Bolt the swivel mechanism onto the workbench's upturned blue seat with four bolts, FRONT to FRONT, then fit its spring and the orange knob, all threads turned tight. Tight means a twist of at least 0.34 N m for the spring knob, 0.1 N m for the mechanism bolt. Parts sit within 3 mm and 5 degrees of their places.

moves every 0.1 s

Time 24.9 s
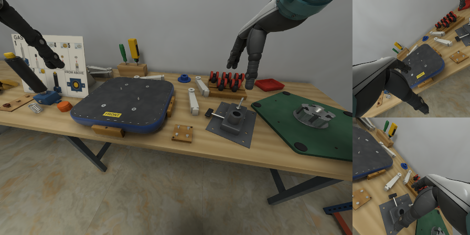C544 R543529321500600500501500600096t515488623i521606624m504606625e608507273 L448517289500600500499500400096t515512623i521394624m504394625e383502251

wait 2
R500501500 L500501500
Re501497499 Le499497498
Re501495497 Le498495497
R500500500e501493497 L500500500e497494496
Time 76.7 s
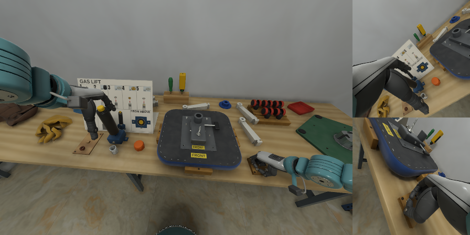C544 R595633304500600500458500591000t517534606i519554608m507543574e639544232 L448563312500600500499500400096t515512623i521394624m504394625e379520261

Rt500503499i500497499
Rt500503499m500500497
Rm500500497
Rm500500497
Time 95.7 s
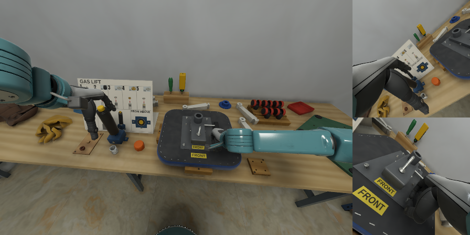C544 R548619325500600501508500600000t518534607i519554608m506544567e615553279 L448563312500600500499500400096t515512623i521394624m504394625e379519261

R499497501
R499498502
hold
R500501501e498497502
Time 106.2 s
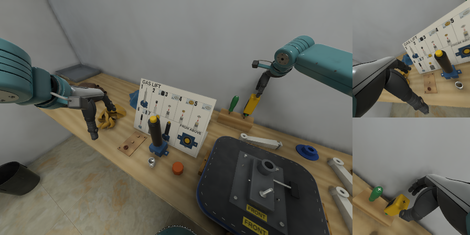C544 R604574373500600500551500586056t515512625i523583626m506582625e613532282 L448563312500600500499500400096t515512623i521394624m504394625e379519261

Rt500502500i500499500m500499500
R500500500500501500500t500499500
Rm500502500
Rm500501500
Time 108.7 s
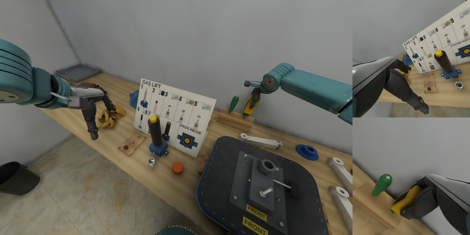C544 R605593374501600500548500588038t515517625i524571626m506571625e613541282 L448563312500600500499500400096t515512623i521394624m504394625e379519261

Rt504541486i498483495m499485494
Rt504543483i498480493m499481492
Rt504543483i498477492m499479491
hold
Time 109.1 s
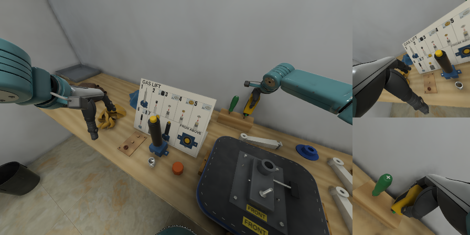C544 R605593374501600500548500588035t515521624i524571625m506571625e613541282 L448563312500600500499500400096t515512623i521394624m504394625e379519261

hold
Ri497477493
R500495500
R500485500
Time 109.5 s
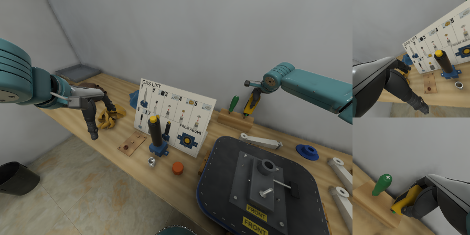C544 R605593374501600499548500588035t515521624i524571625m506571625e613541282 L448563312500600500499500400096t515512623i521394624m504394625e379519261

R500475500e501486499
R500469500
R500467500
R499467500
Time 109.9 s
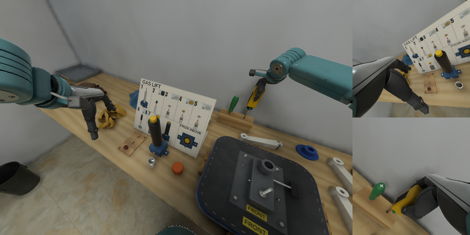C544 R605581374501600500548500588035t515521624i524571625m506571625e613536282 L448563312500600500499500400096t515512623i521394624m504394625e379519261

R496465499500497500500
R490461495500492500500
R481464491500488500500
R474476486500488500500
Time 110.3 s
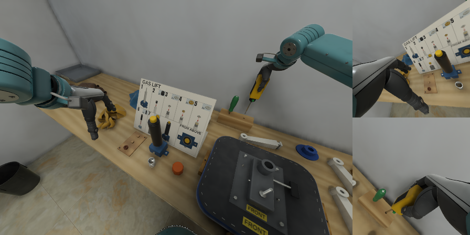C544 R599566372501600500537500593035t515521624i524571625m506571625e614530281 L448563312500600500499500400096t515512623i521394624m504394625e379519261

R470488485500489500500
R472495486500491500500e505497495
R473498486500491500500e504497496
R472500485499491501500e503499497
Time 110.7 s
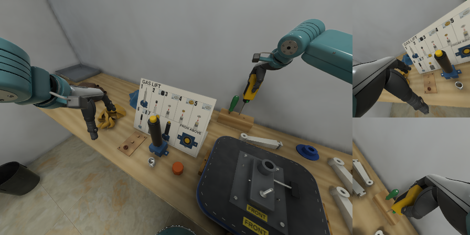C544 R587564365501600500524500597035t515521624i524571625m506571625e616529278 L448562311500600500499500400096t515512623i521394624m504394625e379519260

R477499488499492501500e501499499
R488499494e501498498
R497499499500499500500
hold
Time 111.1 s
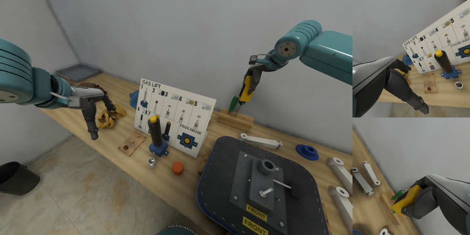C544 R583564363500600500519500598035t515521624i524571625m506571625e617529278 L448563312500600500499500400096t515512623i521394624m504394625e379519261

hold
B499500499
B495502492
Rt506542483 B487505478
B479509463
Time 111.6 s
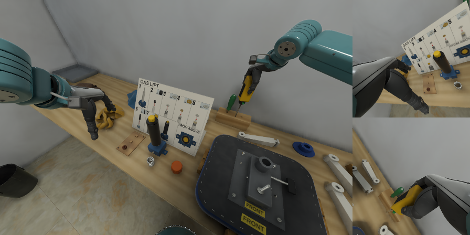C544 R583564363501600499519500598035t515521624i524571625m506571625e617529277 L448563311500600500499500400096t515512623i521394624m504394625e379519260

B471512450
R500498498 B465515440
B461517433
B459518429
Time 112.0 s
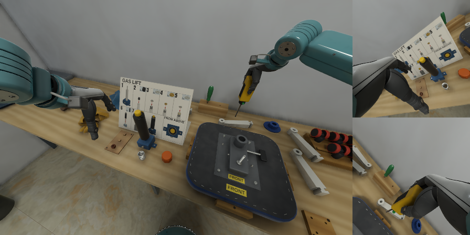C544 R583564363500600500519500598035t516521624i524571626m506571625e616529278 L448563312500600500499500400096t515512623i521394624m504394625e378519261

B460518430
B463517434
B467514442
B473511453
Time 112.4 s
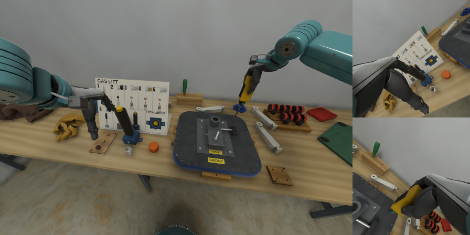C544 R583564363500600500519500598035t516521624i524571626m506571625e617529278 L448563312500600500499500400096t515512623i521394624m504394625e379519261

B481508467
B490505481
hold
hold
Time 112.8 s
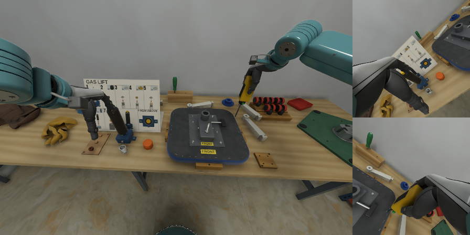C544 R583564363500600500519500598035t516521624i524571626m506571625e617529278 L448563312500600500499500400096t515512623i521394624m504394625e379519261

hold
hold
hold
hold
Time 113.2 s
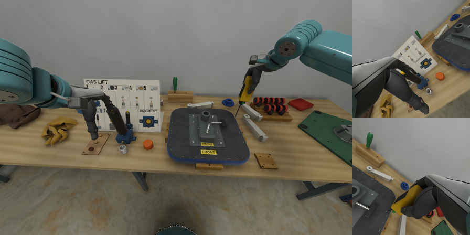C544 R583564363501600500519500598035t516521624i524571626m506571625e617529278 L448563312500600500499500400096t515512623i521394624m504394625e379519261

hold
R486502508500495500500 L505500502500506500500
R473505517500490500500 L511501503500512500500
R469506520500489500500 L513501505500515500500
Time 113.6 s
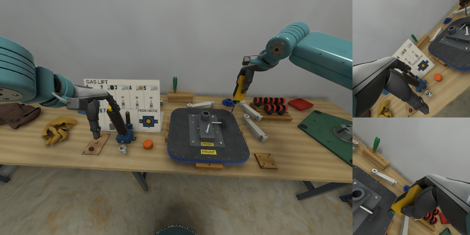C544 R577565367500600500512500599035t516521624i524571626m506571625e613529282 L450563312500600500491500400096t515512623i521394624m504394625e379520261

R472505518500490500500 L512501505500515500500
R472505517501489501500 L513500504500514500500
R470508518501488501500 L513501504500514500500
R473513518500489500500 L512501505500515499500
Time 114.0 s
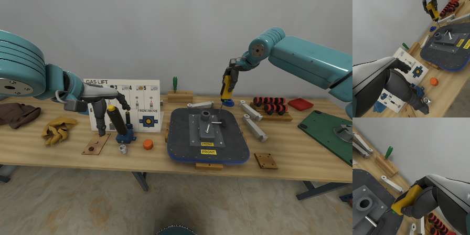C544 R564569375500600500494500600035t516521624i524571626m506571625e604531288 L456563315499600500468499405096t515512623i521394624m504394625e380520264

R479515514500491500500 L511501505500514499500
R488510508500494500500 L507500503501508500500
R495503503 L504500500500503500500
hold
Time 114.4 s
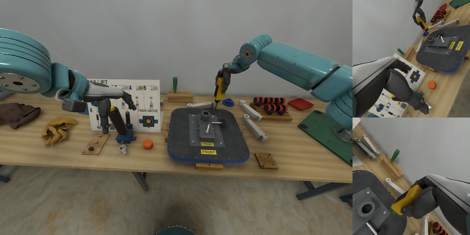C544 R559573379500600499487501599035t516521624i524571626m506571625e599534292 L459563316500600500458500409096t515512623i521394624m504394625e381521265

R499499499501500500500
Rt503542483 L499500500
hold
R501499500
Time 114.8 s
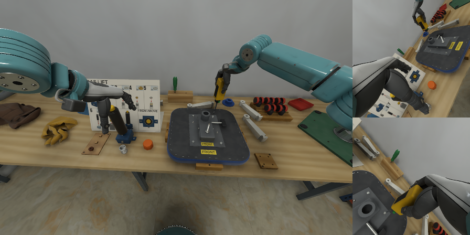C544 R559573378500600500487500599035t515521624i524571626m506571625e599534292 L459563316500600500458500409096t515512623i521394624m504394625e381521265

hold
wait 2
R500503499
R500507498
R501510499e503502498
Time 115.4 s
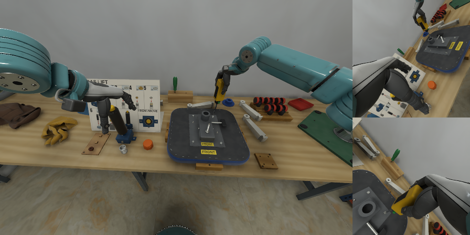C544 R559574378500600500487500599035t515521624i524571626m506571625e600535292 L459563316500600500458500409096t515512623i521394624m504394625e381521265

R500509500500500501500e502501499
R499509500
R500510499
R501511499
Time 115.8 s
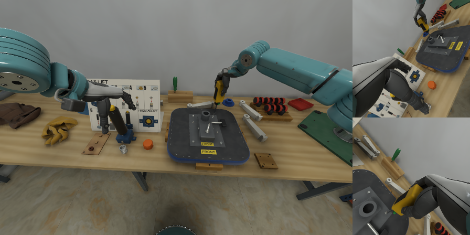C544 R559576378499600501487499599035t514521624i524571625m506571625e600535292 L459563316500600500458500409096t515512623i521394624m504394625e381521265

R501511500
hold
R501511500
Rt506542483m499479492
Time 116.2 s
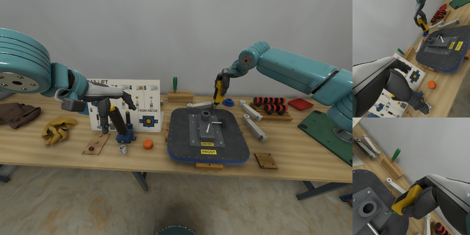C544 R559577379499600501487499599035t514521624i524571625m506571625e600535292 L459563316500600500458500409096t515512623i521394624m504394625e381521265

hold
hold
R501511500
hold
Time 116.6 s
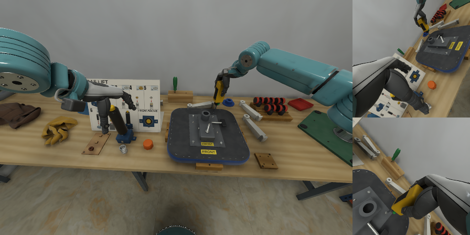C544 R559577378499600501487499599035t515521624i524571625m506571625e600535292 L459563316500600500458500409096t515512623i521394624m504394625e381521265

hold
hold
hold
R500500499
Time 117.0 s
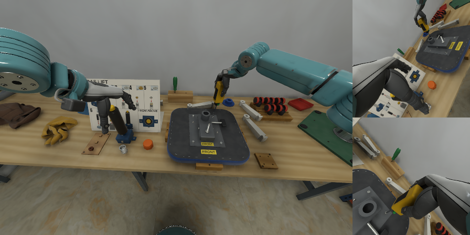C544 R559577378499600501487499599035t515521624i524571625m506571625e600535292 L459563316500600500458500409096t515512623i521394624m504394625e381521265

R500491499
R500487500
R500485500
R499491499
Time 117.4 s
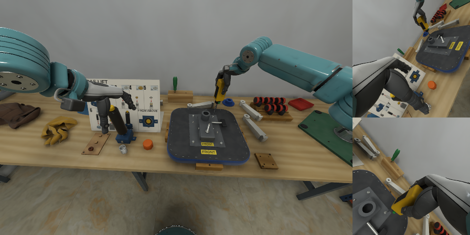C544 R559573378499600500487500599035t515521624i524571626m506571625e600533291 L459563315500600500458500409096t515512623i521394624m504394625e381521265

R500496500
hold
R500498500
hold
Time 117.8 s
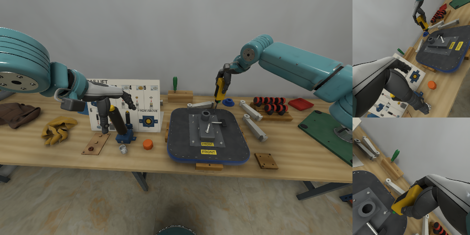C544 R559573378499600500487500599035t515521624i524571626m506571625e600533291 L459563315500600500458500409096t515512623i521394624m504394625e381521265

hold
hold
R499503500500500499500
R498508499501500498500
R498510499
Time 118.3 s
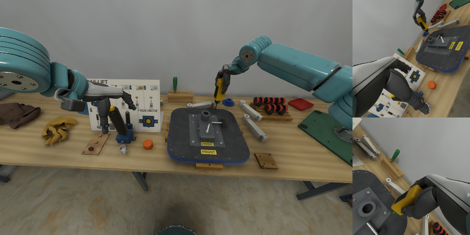C544 R559574378501600501487499599035t515521624i524571626m506571625e600534291 L459563315500600500458500409096t515512623i521394624m504394625e381521265

R500510499
R500509500
R500509500
R500507500
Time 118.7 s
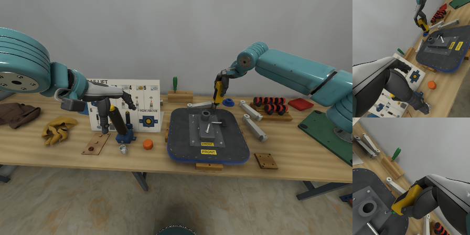C544 R559577378501600502487498599035t515521624i524571626m506571625e600535292 L459563316500600500458500409096t515512623i521394624m504394625e381521265

R501507500
R501507500
hold
R501508499
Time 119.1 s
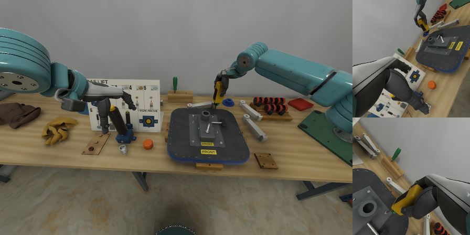C544 R559577378501600502486498599035t515521624i524571625m506571625e600536292 L459563316500600500458500409096t515512623i521394624m504394625e381521265

hold
hold
hold
hold
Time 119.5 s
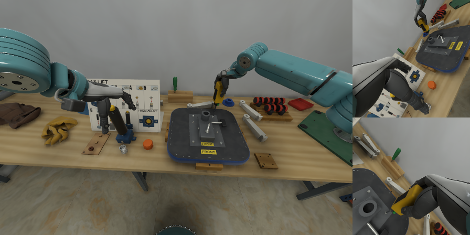C544 R559578378501600502486498599035t515521624i524571625m506571625e600536292 L459563316500600500458500409096t515512623i521394624m504394625e381521265

Rt506542483i497476492
hold
hold
R501508500
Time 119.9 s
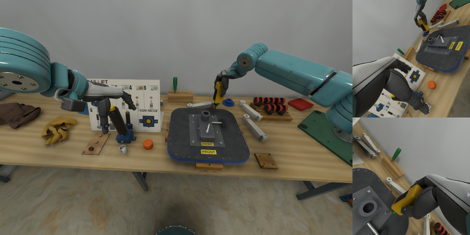C544 R559578378501600502486498599035t516520624i524571625m506571625e600536292 L459563316500600500458500409096t515512623i521394624m504394625e381521265

hold
hold
hold
hold
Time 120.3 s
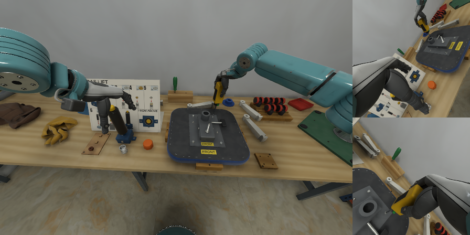C544 R559578378501600502486498599035t516520624i524571625m506571625e600536292 L459563316500600500458500409096t515512623i521394624m504394625e381521265

hold
R501507500
hold
hold
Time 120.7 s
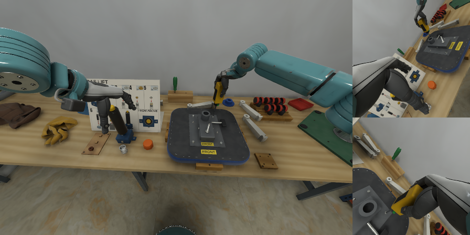C544 R559578378501600502486498599035t516520624i524571625m506571625e600536292 L459563316500600500458500409096t515512623i521394624m504394625e381521265

R500508499
hold
hold
R501508500
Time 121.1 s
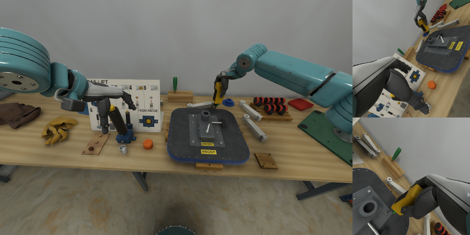C544 R559578378501600502486498599035t516520624i524571625m506571625e600536292 L459563316500600500458500409096t515512623i521394624m504394625e381521265

hold
R501508500
hold
hold
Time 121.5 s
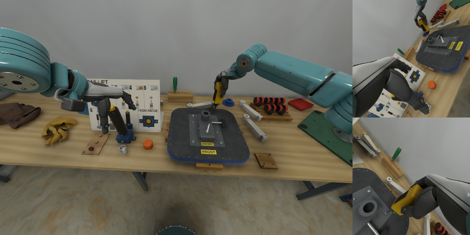C544 R559578378501600502487498599035t516520624i524571625m506571625e600536292 L459563316500600500458500409096t515512623i521394624m504394625e381521265

R501508500
hold
hold
R501508499
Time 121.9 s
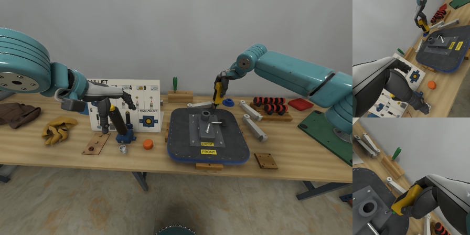C544 R559579378501600502486498599035t516520624i524571625m506571625e600536292 L459563316500600500458500409096t515512623i521394624m504394625e381521265

hold
hold
R502508500
hold
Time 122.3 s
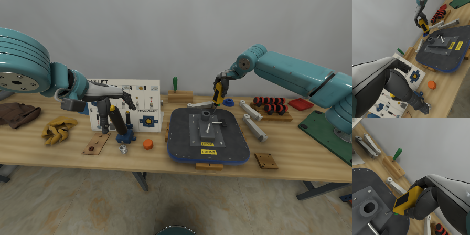C544 R558579378501600502485498599034t504521623i524567625m508573625e600536292 L459563316500600500458500409096t515512623i521394624m504394625e381521265

Rt520542484i497481493m498476491
Rt525542484
hold
R503505499498498500500t526543483
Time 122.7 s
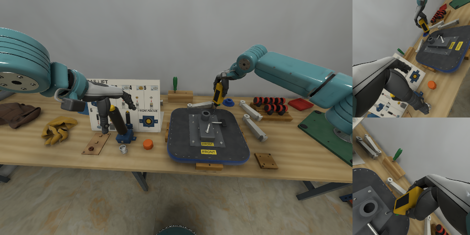C544 R558579378501600502484498599033t502522623i525566625m510573625e601537291 L459563316500600500458500409096t515512623i521394624m504394625e381521265

R503500499499492500500
R502497500499487499500t526543482i496481493m496476490
R501496500499485499500
R500496499499484500500e497499502
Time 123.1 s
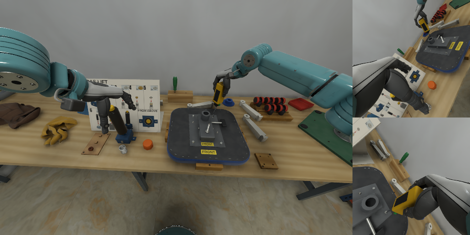C544 R559578378501600501466499594035t510520624i525568625m509572625e601537291 L459563315500600500458500409096t515512623i521394624m504394625e381521265

R499495499500484501500t520544481i496478492e498499501
R499493499500484500500e496499501
R499492500500484500500e492500504
R498484500500489500500t512545481m497480491e493494502
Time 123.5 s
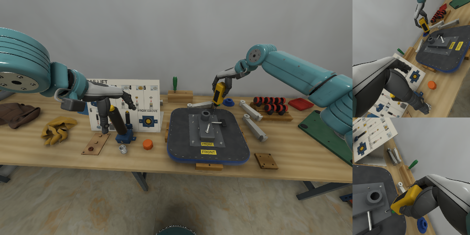C544 R559578377501600501443500582035t520519625i524569625m508569625e599538292 L459563315500600500458500409096t515512623i521394624m504394625e380521264

R497470498
R494454493501502501500t499544482i497479493m498482492
R489447485501505500500
R485464477499506499500t491543483i498477493m500485494
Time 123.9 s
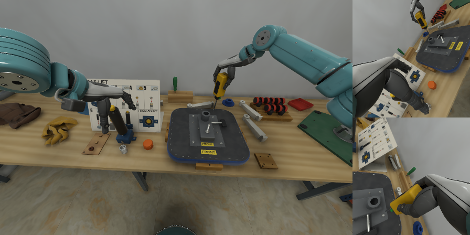C544 R557565376500600502441498581034t526520624i523571625m505566624e599532292 L459563316500600500458500409096t515512623i521394624m504394625e381521265

R478472471499506500500
R474480465499506500500t498543483m500482492
R472486462499505500500e511489491
R474493465499504500500e509491492
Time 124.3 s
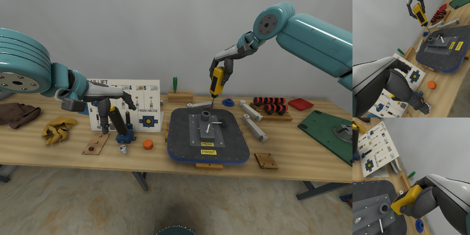C544 R548554363501600502448499585035t519520625i523571625m506570625e604526288 L459563316500600500458500409096t515512623i521394624m504394625e381521265

R478498471500504500500e505492495
R478501471500504500500t503542483m499479491
R475502467499504501500
R472508463499504501500
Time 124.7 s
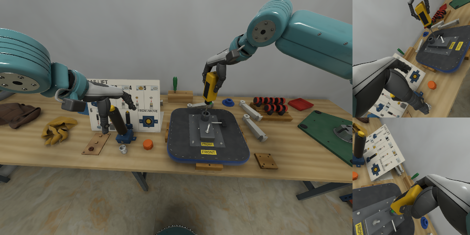C544 R538554350501600502453499588035t519520625i523571625m506570625e606524286 L459563316500600500458500409096t515512623i521394624m504394625e381521265

R472515463500505500500
R475524467500505500500
R480533474499505500500
R487534482499504500500e496511505
